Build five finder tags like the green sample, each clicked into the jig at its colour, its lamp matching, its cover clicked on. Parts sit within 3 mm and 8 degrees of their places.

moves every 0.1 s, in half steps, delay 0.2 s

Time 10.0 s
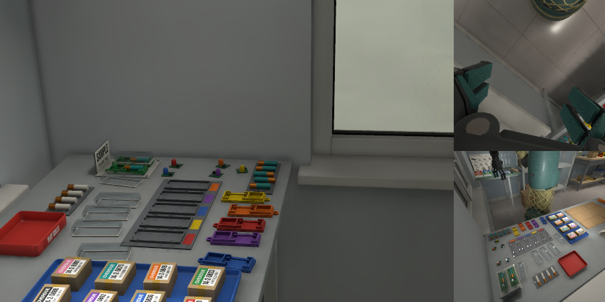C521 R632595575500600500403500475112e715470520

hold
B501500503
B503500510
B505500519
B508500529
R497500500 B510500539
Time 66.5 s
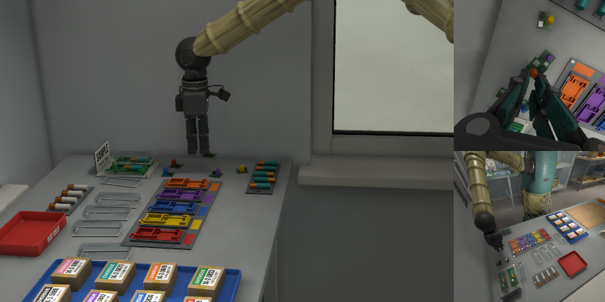C521 R473648646500600500505500400012e572530610

R434516417499468501500
R451522439499478501500
R474524464500488500500
R491514487
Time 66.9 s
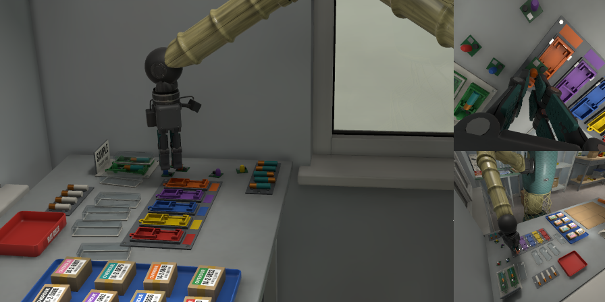C521 R461652631501600500524500403012e561532605

R497504497499498501500
hold
hold
R500500497
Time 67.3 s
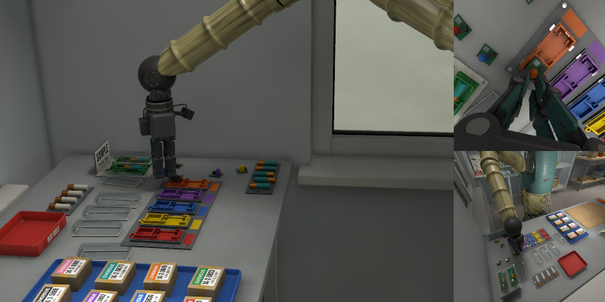C521 R460654629500600500526500404012e559533604

R500502497
R499506499500498500500
R499508499
R499508499
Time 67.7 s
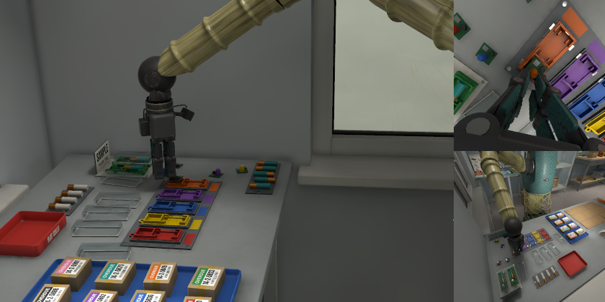C521 R460654629500600500527500404012e559534604

R500508500
R501508499
R501508499
R501508499
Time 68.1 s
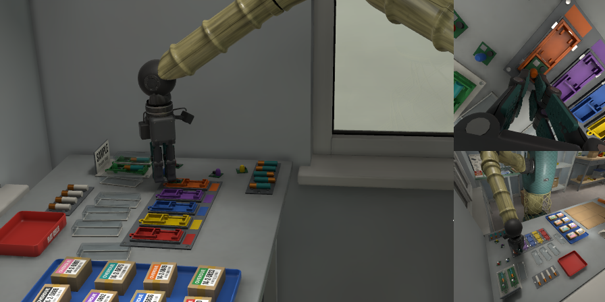C521 R460656629500600500527500404012e558535604

R499508499
R499508499
R500498500
R500498500
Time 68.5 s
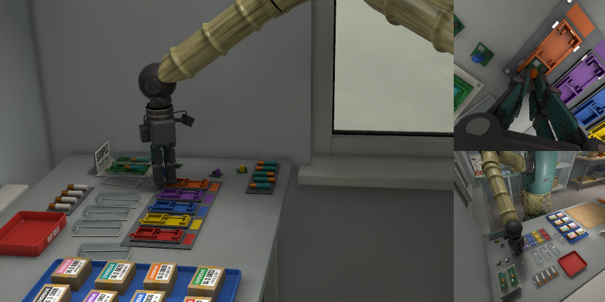C521 R460658629500600500527500404012e558535604

hold
hold
hold
hold
R500500497500500500512
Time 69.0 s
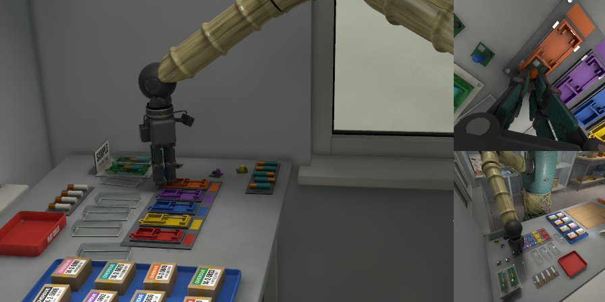C521 R460658629500600500527500404012e558535604

hold
hold
hold
R500498500
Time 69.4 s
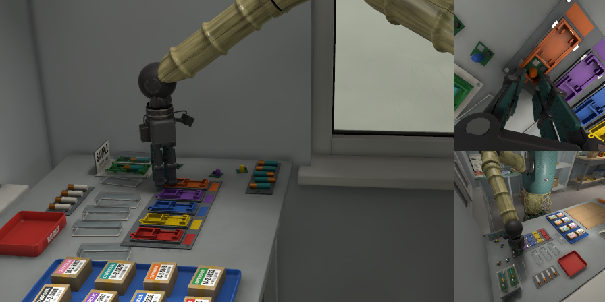C521 R460657629500600500527500404024e558535604

R500482500
R503466500500496500500
R518460505500484500500
R539464514500466500500
R571480528500440500500
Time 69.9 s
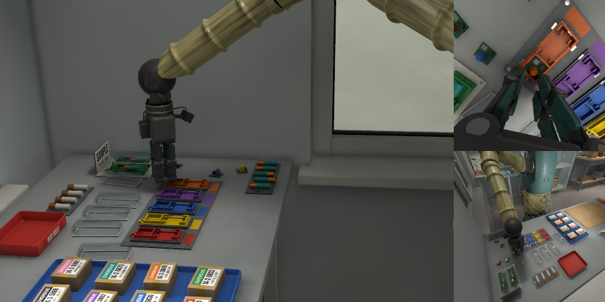C521 R461653629500600500530499405024e561532605

R594494539500420500500e600502553
R600506540500416500500e605516554
R589514533500424500500e594520545
R558520520500448500500e558520529
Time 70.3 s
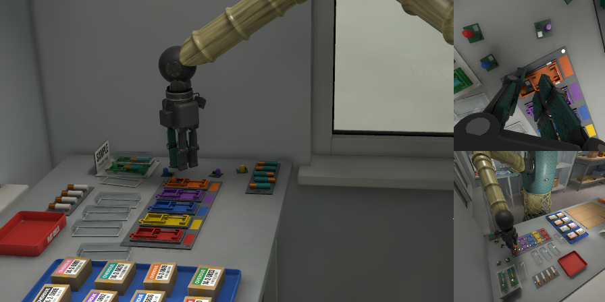C521 R480650637500600500576500435024e581531615

R531522510501472499500e523516514
R511514503
hold
R500498497500500500500
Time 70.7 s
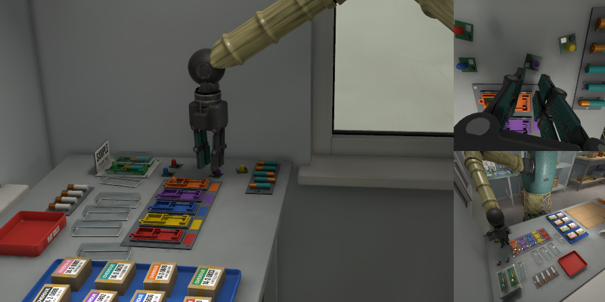C521 R488654640500600500591500458024e589535619

hold
R500500500
R500504503
R504510504
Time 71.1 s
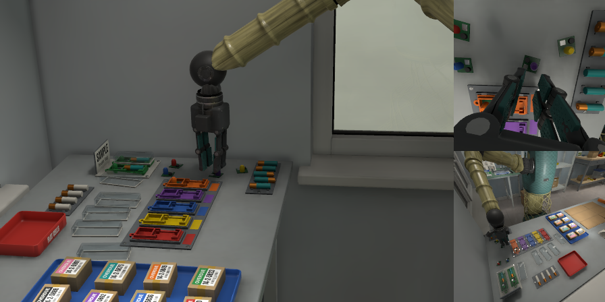C521 R488654640500600500591500458024e589535619

R504516504
R504520504
R501516501
R500510500500502500500
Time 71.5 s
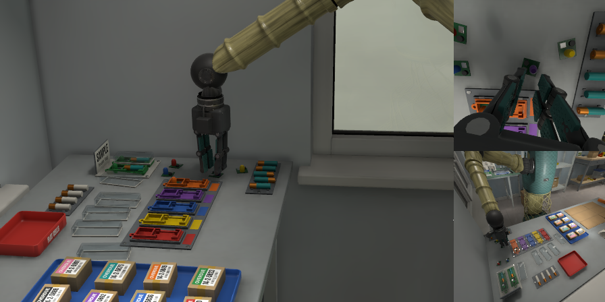C521 R489657641500600500591500458024e589537620

hold
R500500500500500500476
hold
hold
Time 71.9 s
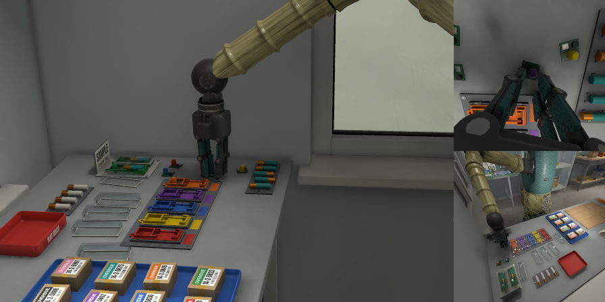C521 R489659642500600500590500457024e588537620

hold
R500496497
R500480497
R499462499
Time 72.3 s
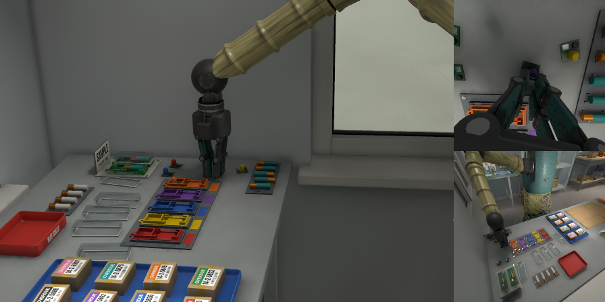C521 R489659642500600500590500457012e588537620

R499444499500506500500
R498440494500516500500e513472494
R488458487500538500500e496476490
R480482480499564499500e473476481
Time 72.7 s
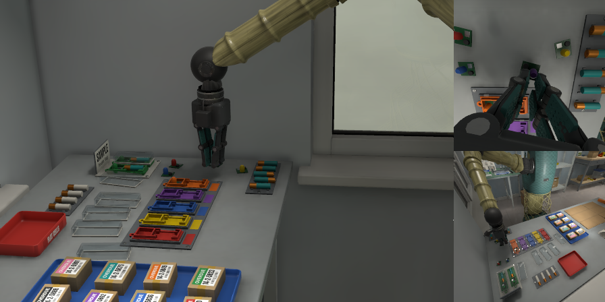C521 R489648641499600500586500449012e591532619

R472496477499584499500e456474475
R469498474500594500500e451470469
R469498471500600500500e447468464
R469498471500600500500e445468463
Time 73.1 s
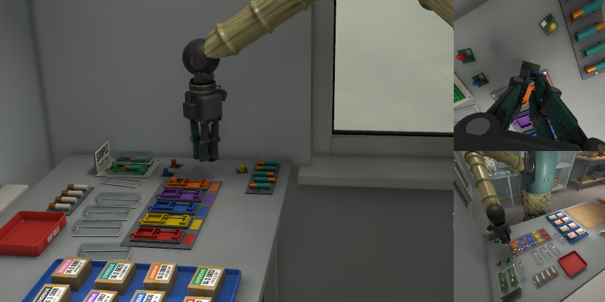C521 R482647636500600499537500407012e583526613

R469500471500600500500e446470460
R468500473500602500500e443472457
R469498474500600500500e442472453
R469498471500600500500e441472448
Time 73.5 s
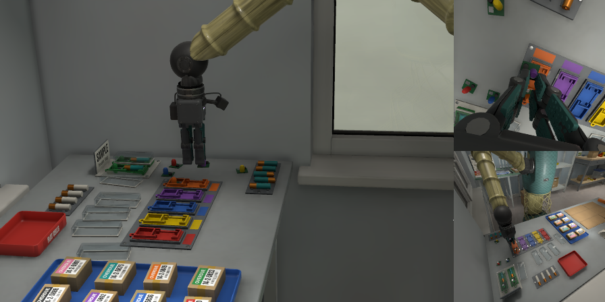C521 R475647630500600500462500408012e571519604

R469498471501600499500e441474446
R469498471501600499500
R469500471500600500500
R470502473500596500500
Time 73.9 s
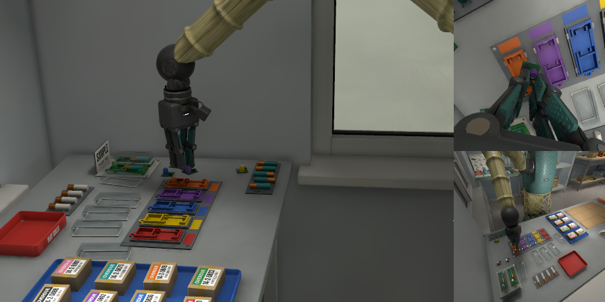C521 R469647625500600500413500451012e557514592

R474512477500584500500e449498452
R478524482500566500500e457510466
R488530489500538500500
R496526496501514501500
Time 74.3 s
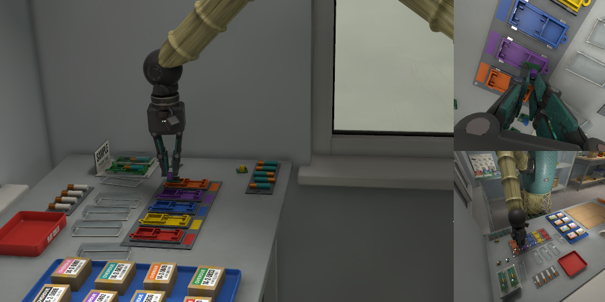C521 R464650620501600500401501513012e546513581

R501514499501504501500
hold
hold
R499500499
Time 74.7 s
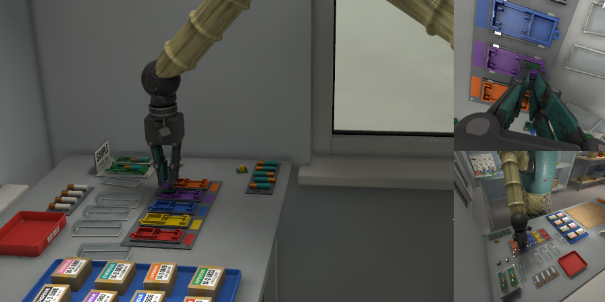C521 R463653620500600501402500519012e543515580

hold
hold
R501498501
hold
R500500500500502500500
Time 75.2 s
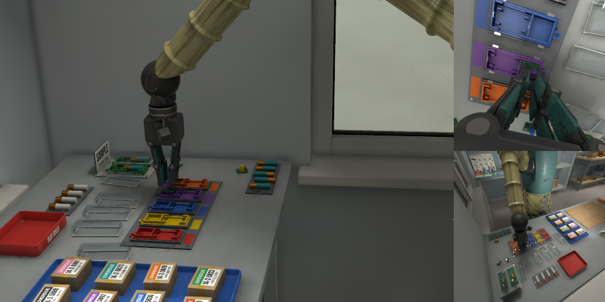C521 R463653620500600501402500519012e543515580

R501500499
hold
hold
R500500500
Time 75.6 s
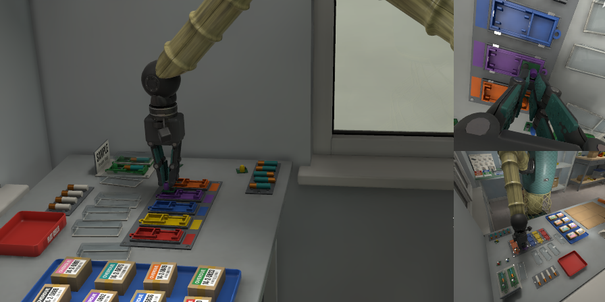C521 R463654620500600500402500520012e543515580

R500504500
R501508499
R501510499500502500500
R500508500
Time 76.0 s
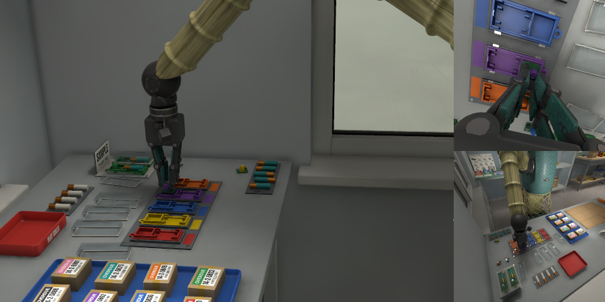C521 R464654620500600500402500520012e543515581

R499508499
R500508497
R500508500
R500508500
